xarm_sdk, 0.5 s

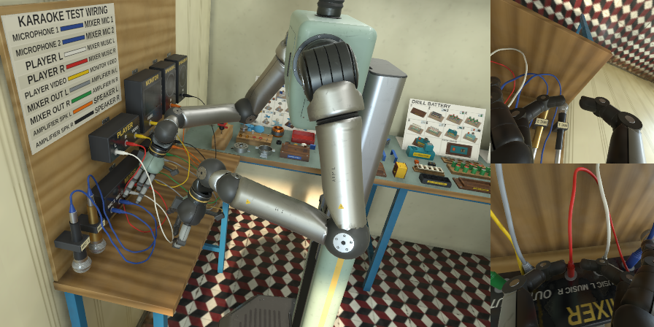R 579 -56 118, 36 11 -93, 5 99 14, 18, tips 0 -18 128, 23 100 131, 0 18 130, -23 101 130. L 398 228 152, 39 8 -92, -21 98 0, 19, tips 0 19 129, 23 -102 129, 0 -18 131, -23 -102 129. Base. Camera 228 974 821, 0 -88 -48, -99 -5 9
right.set_servo_cartesian([579.4, -55.6, 117.8, 171.5, 20.4, 173.8])
right.set_gripper_position(124)
right.move_thumb(0.0, -17.6, 128.1)
right.move_index(23.0, 100.1, 130.7)
right.move_middle(0.0, 18.5, 130.3)
right.move_ring(-23.0, 101.1, 130.4)
left.set_servo_cartesian([398.3, 228.1, 151.7, -180.0, 23.7, -168.1])
left.set_gripper_position(129)
left.move_thumb(0.0, 19.3, 129.0)
left.move_index(23.0, -102.3, 129.1)
left.move_middle(0.0, -17.6, 130.6)
left.move_ring(-23.0, -102.3, 129.2)
base.move(0.0, 0.0, 0.0)

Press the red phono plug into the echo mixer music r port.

right.set_servo_cartesian([567.2, -56.9, 141.6, 171.3, 20.3, 173.8])
right.set_gripper_position(147)
right.move_thumb(0.0, -21.2, 129.9)
right.move_index(23.0, 102.1, 129.0)
right.move_middle(0.0, 18.2, 130.3)
right.move_ring(-23.0, 102.0, 129.6)
left.set_servo_cartesian([398.5, 227.3, 152.0, -180.0, 23.7, -168.1])
left.set_gripper_position(130)
left.move_thumb(0.0, 19.2, 129.1)
left.move_index(23.0, -101.5, 129.9)
left.move_middle(0.0, -18.1, 130.5)
left.move_ring(-23.0, -102.6, 128.9)
base.move(-0.2, -0.1, 0.0)
